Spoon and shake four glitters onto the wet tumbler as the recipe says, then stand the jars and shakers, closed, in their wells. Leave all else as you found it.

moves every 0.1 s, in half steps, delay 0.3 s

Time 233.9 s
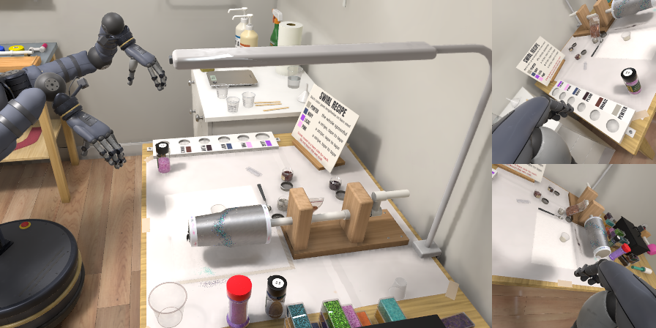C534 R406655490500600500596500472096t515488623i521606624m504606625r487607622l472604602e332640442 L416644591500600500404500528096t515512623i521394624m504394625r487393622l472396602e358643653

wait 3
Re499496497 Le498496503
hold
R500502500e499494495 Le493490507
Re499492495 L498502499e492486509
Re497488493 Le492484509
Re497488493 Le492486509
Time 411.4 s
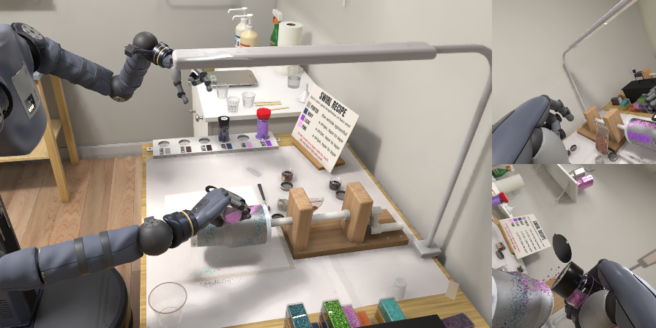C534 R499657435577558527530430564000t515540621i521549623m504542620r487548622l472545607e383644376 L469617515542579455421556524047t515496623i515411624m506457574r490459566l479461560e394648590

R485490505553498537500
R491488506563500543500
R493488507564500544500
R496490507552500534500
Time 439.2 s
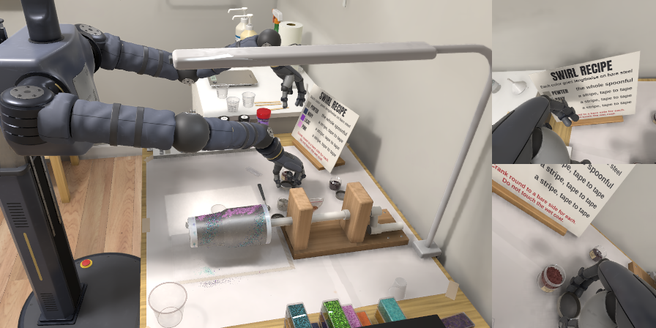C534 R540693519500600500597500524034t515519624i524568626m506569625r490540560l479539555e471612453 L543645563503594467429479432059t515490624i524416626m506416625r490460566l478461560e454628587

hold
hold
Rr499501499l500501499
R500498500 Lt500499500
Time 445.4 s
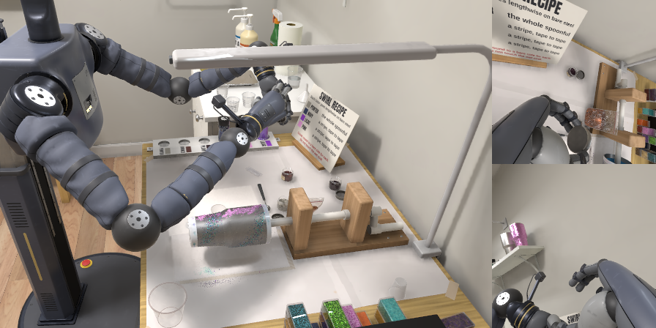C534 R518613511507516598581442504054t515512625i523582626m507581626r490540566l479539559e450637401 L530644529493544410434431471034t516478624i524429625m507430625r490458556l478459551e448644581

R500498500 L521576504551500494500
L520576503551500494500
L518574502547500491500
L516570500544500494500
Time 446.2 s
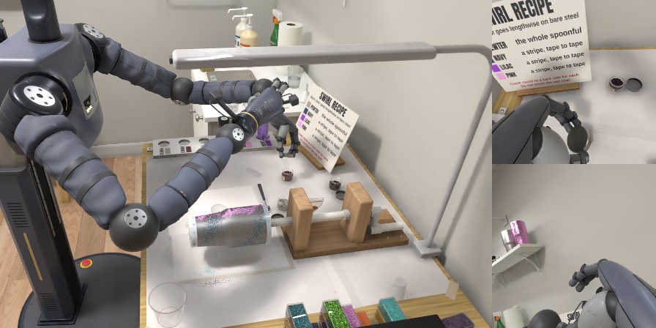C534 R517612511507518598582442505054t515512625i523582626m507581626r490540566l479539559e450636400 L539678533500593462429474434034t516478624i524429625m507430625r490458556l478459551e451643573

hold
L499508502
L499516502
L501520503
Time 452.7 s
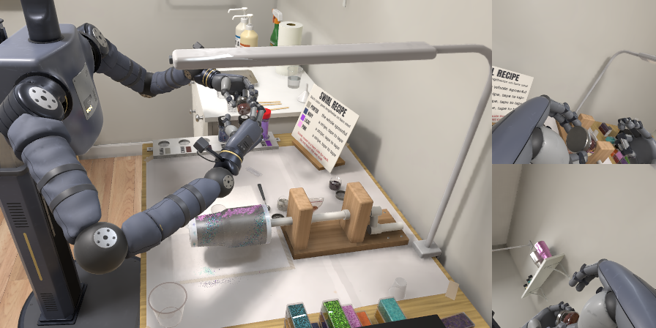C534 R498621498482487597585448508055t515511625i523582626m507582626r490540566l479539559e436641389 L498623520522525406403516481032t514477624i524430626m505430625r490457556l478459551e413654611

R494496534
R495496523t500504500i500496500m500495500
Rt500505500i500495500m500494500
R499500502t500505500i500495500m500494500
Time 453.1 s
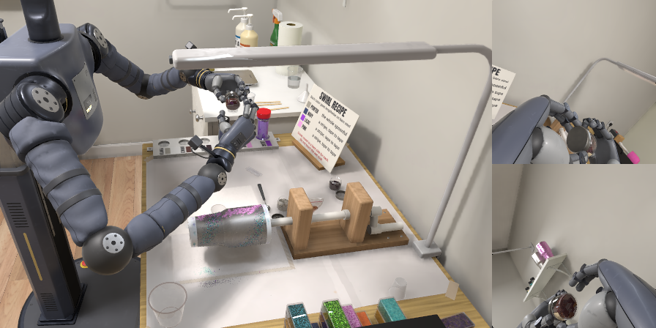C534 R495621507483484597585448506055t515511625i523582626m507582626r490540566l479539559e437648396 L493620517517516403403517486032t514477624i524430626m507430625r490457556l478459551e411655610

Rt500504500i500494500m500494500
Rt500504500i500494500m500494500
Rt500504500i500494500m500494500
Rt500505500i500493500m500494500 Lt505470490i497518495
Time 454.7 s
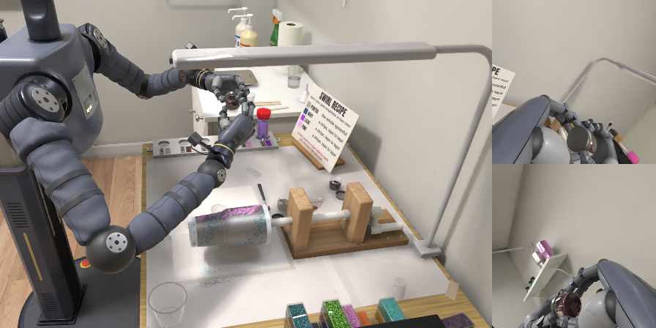C534 R495621508483484597585448506031t515521625i524568626m506568626r491540561l480540554e437648397 L494620517517516403403517486032t516478624i524430626m507431625r490457556l478459551e411655611

R500500500499498509500i499491498m500491497l500501499 L500500500502502489500
R500500500497498520500l500501499 L500500500504504479500
R498500499493494535500t501516497r499501499 L500500500506506466500
R498500499491492546500m500491497l500501499 L500498500509508454500
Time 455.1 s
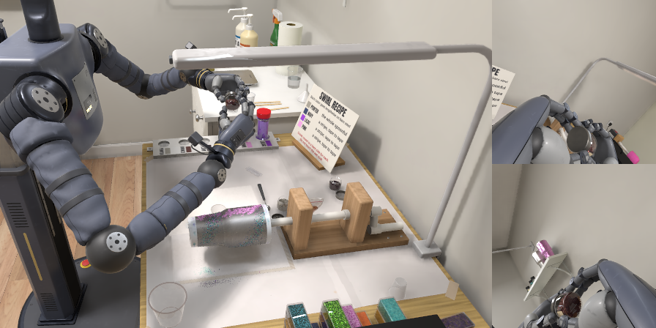C534 R495621508483484597587450507031t515521624i524567626m506568626r491540557l479540552e437648397 L494620517517516403403521486032t516478624i524430626m506431625r490457556l478459551e411654611

R500500500491490553500r499501499 L501498498509508447500
R500500500491490553500t501517496i498490497m500490496r500502499 L502500501508508449500
R499500502492494540500t501518496 L501500503506506459500
R499500502494496525500 L501498503503504472500
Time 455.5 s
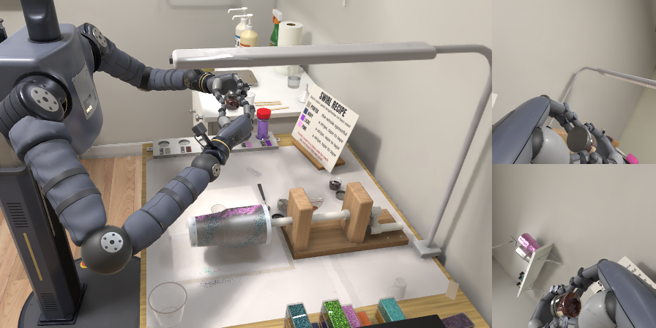C534 R495621508483483597597481514031t515522625i524567626m506568626r490541556l478541551e437643392 L494620517517517403414551494032t516478624i524430626m506431625r490457556l478459551e412646618

R498500499496496518500 L500498500503504480500
R499500497496498518500 L501498498502504482500
R498500499497498520500 L502498501503502480500
R500498500495496523500 L500496500505504477500
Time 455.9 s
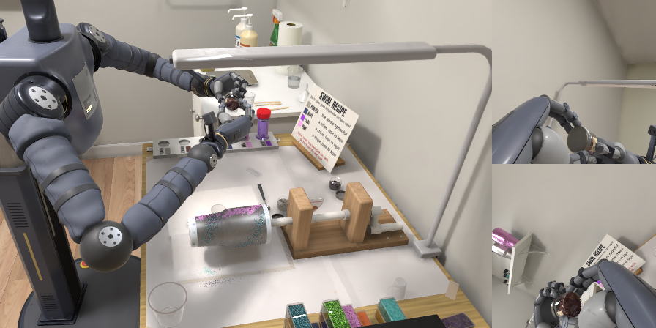C534 R495621508482484597598506519031t515522624i524567626m506568626r490543556l478541551e439638389 L494620517517517403429570500032t516478624i524430626m506431625r490457556l478459551e416636622

R500500500493492538500 L500498500507506462500t501470490i498517495m500513495
R501500498491492549500 L500498500509508451500
R501500498492494540500 L503500499505506461500
R499500497494496525500 L503498499504504474500
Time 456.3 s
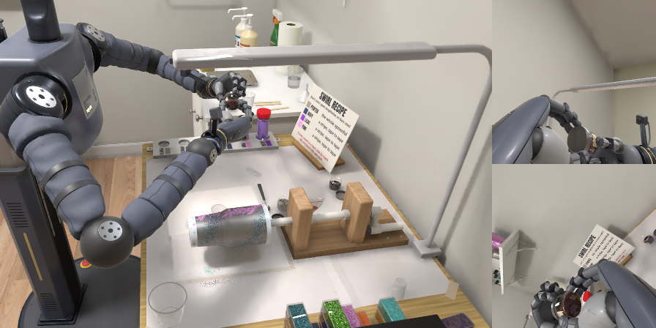C534 R495621508482483597594527522031t515522625i524567626m506568626r490543556l478541551e441631387 L494620517517517403445584505032t516478624i524430625m506431626r490457556l478459551e419634622

R498500499496496518500 L500498500504504482500
R497498501497496517500e509468496 L499498502503504483500
R498500499497496517500 L499500502502502482500
R501500498496496521500 L502498501504502479500
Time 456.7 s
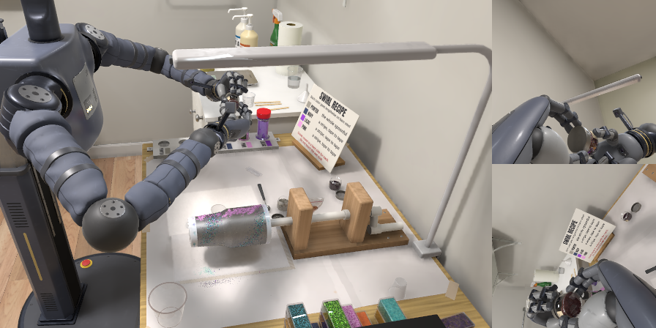C534 R495621508483483597584549523031t515522625i524567626m506568626r490543556l478541551e445620385 L494620517517517403467594510032t515478624i524430625m506431626r490457556l478459551e423632620

R501500498493494535500 L503498499506506464500
R500498500490492548500 L502498501508508449500
R500498500489490557500 L502498501509508442500
R500498500490490559500 L500498500510510441500
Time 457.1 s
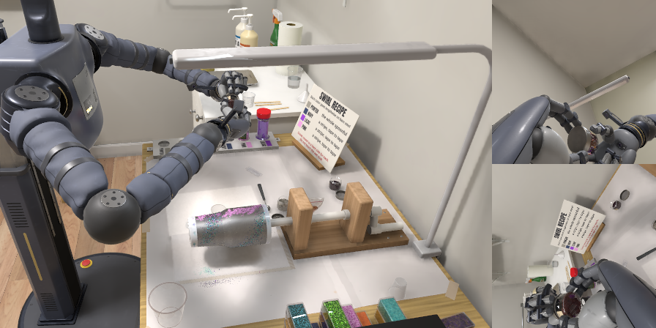C534 R495622508483483597572565524031t515522625i524567626m506568626r490543556l478541551e446616385 L494620517517516403486598514032t515478624i524430625m506431626r490457556l478459551e426633618

R500500500489490561500 L500498500511510439500
R501500498489490561500 L500498500513510437500
R499498497489488561500 L501498498513510437500
R498500499489488561500e525484527 L503498499511510439500
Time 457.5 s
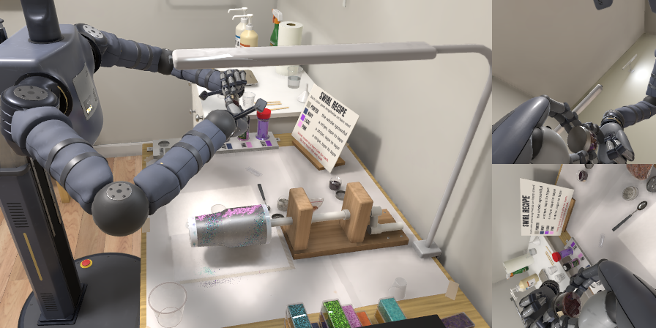C534 R495622508483484597534592521031t515522624i524567626m506568626r490543556l478541551e450614389 L494620517517516403531593520032t515478624i524430625m506431626r490457556l478459551e433631614

R498500499489490561500 L502498501511510439500
R498500499489490561500 L502498501511508439500
R498500499488490558500 L502498501511508439500
R498500499489490552500 L500498500510508445500
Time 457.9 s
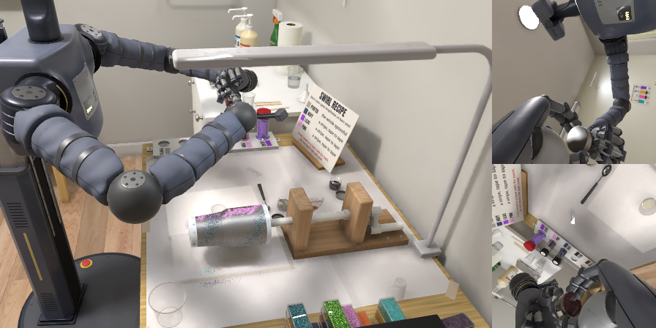C534 R495621508483483597481597514031t516522625i524567626m506568625r490543556l478541551e456611395 L494619517516516403575562523032t515478624i524430625m506431625r490457556l478459551e440628609

R498500499492492540500 L502500501508506460500
R498500499496494526500 L502500501507502474500
R498498499499498513500 L502500501504500486500t495471491i498520495m501513495
hold
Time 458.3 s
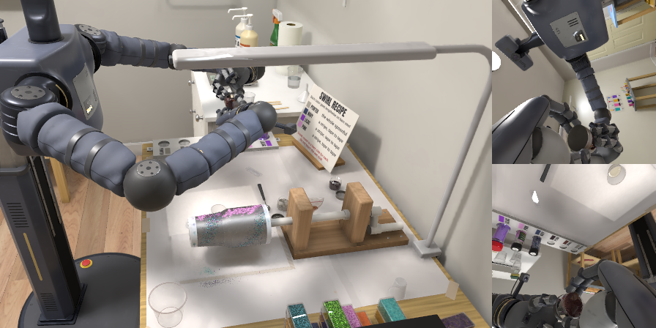C534 R495622508483484597450587505030t509523624i524566625m507570626r490543556l478541551e460611402 L493619516516515403592533521032t520477624i524428626m506431625r490457556l478459551e443623607

R500500500499500497500 L498500499501500503500t492472490i498521494
hold
hold
hold
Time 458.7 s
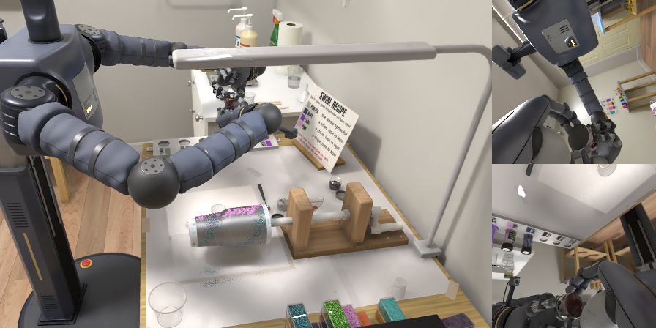C534 R495622508482484597447585504030t507523624i524565625m508570626r490543556l478541551e461611403 L493619516516516403593530520032t520477624i523428626m506432625r490457556l478459551e444623607

Lt492471490i498519495m500512496
hold
hold
R498500499
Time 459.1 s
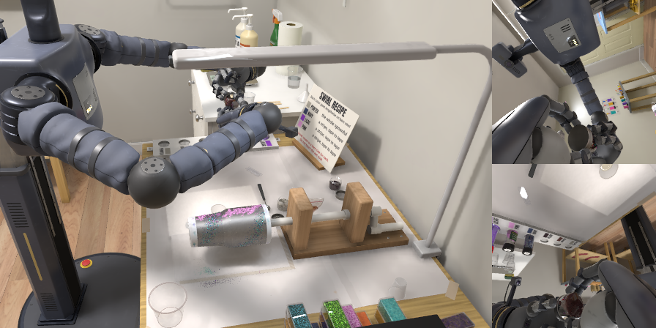C534 R495622508482484597448585504029t506523624i524565625m508570626r490543556l478541551e461611403 L493619516516516403593530520032t519477624i523428626m506432625r490457556l478459551e444623607

Lt492471490m501512495
hold
Rt510516497m498488497
Rt510510499i499498499m499494498r500499502l500500501 Lt491471490
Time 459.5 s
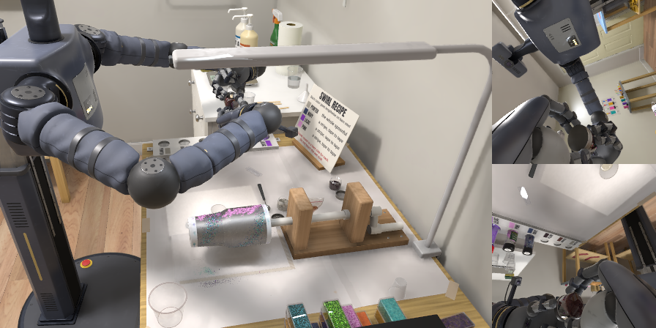C534 R495622508482484597448585504029t506523624i524565625m508570626r490543556l478541551e461611403 L493619516516516403593530520032t518477624i523428626m506431625r490457556l478459551e444623607

Rt509498500i500509500m499504499r500499503l501498505 L502500501
Rt509490501i501516500m499511499r500498508
Rt508489501i500515500m499512500r500499505l500499506 L500498500499500497500
Rt505491500i499509500m500508500 Lt507472492i498515496m499515495
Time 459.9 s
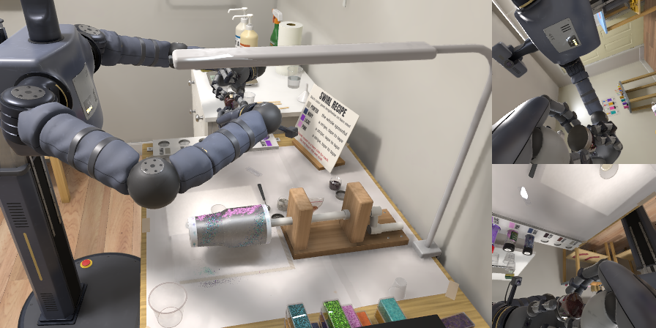C534 R495621508482484597447585504035t510521624i524571625m507572625r490542559l479540554e461611403 L493619516516516403593530521032t509477624i524430625m508430625r490457556l478459551e444623607

Rt503495500i499503500r500500502l500500502 Lt513473492m498516494
Rt501499500l500500501 Lt515472492
Rt499501500r500500502
R501500491t499502500r500500502 Lt511470491
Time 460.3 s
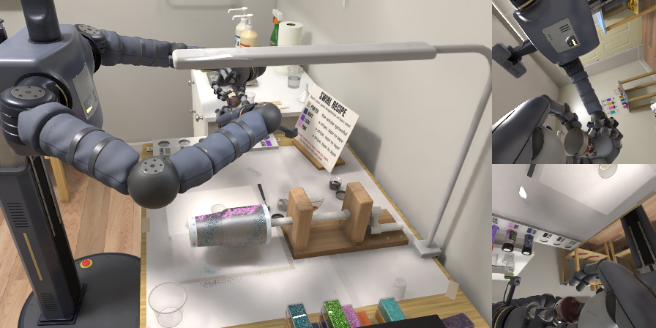C534 R495622508482484597447585504057t516510624i524582625m506582625r490541563l478539558e461611403 L493619516516516403593529521031t503476623i524432625m508429625r490457556l478459551e444623607

R504502479l501500501 L497500501
R506506466 L494506506504500500500
R507506462 L488516516511498502500
R503504472 L476530535520498505500t507469490i498516495m499513495
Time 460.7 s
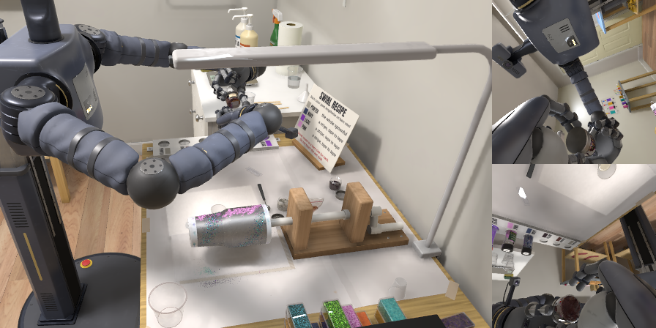C534 R495622506482484597447585504056t516511624i524582625m507582625r490541566l478539559e460611402 L493619517516516403593529520032t511478624i524431626m507431625r490457556l478459551e444623607

R502502485 L464546551531498507500
R500500496 L457556563539498510500
L454562568543498510500
L452564567543498510500t506469490i497517495
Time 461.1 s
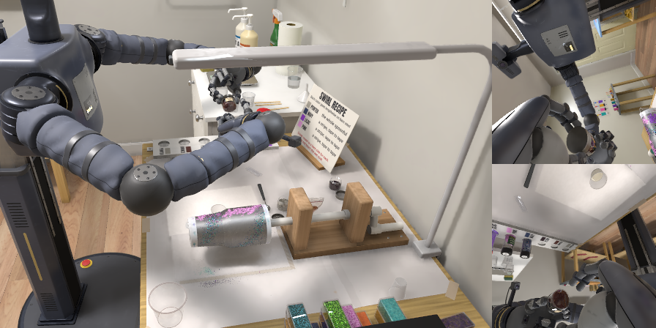C534 R497623499482484597447585504056t516511624i524582625m507582625r490541566l479539560e458612399 L488626523517531406592529526032t513478624i524430626m507431625r490457556l478459551e438621614

L451564564543496510500
L453564565543496510500
L453566565543498510500
L453566565543498510500
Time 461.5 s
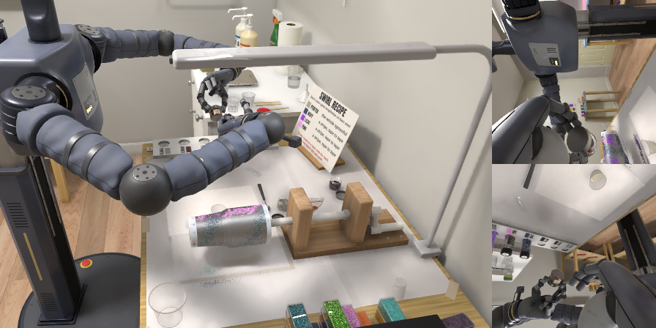C534 R497623499482484597447585504056t516511624i524582625m507582625r490541566l479539560e458612399 L478642539516560422589525538032t515478624i524430626m507431625r490457556l478459551e428615624

L453566565543498510500
L454566563545498511500
L452566562545496511500
L452566562543496510500
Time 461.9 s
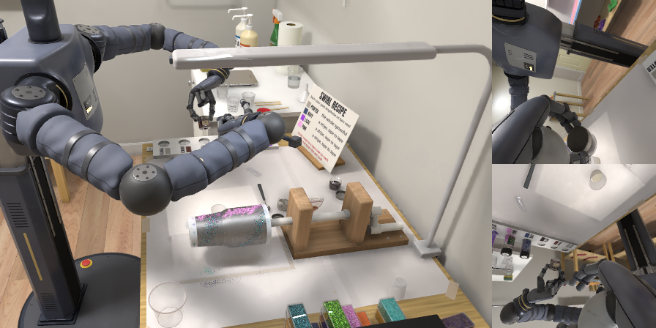C534 R497623499482484597447585504056t516511624i524582625m507582625r490541566l479539560e458612399 L467657554512583446587518547033t515478624i523430626m507431625r490457556l478459551e419612629

L454566563543498510500
L456566560540498511500
L459560555537498509500e491496504
L469546542529498506500
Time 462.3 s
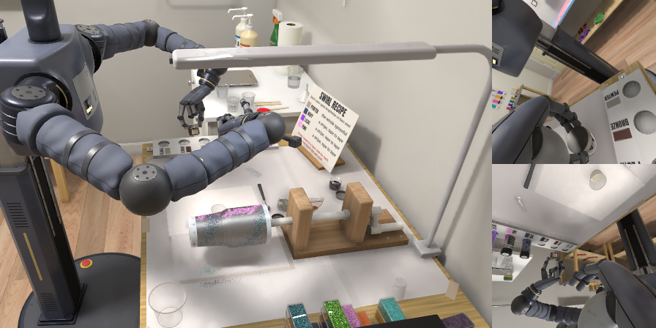C534 R497623499482484597447585504056t516511624i524582625m507582625r490541566l479539560e458612399 L457673570506597477584507553033t515478624i523430626m507431625r490457556l478459551e413611632

L480528525518498504500
L488514512510498504500
L498504503504500500500
hold
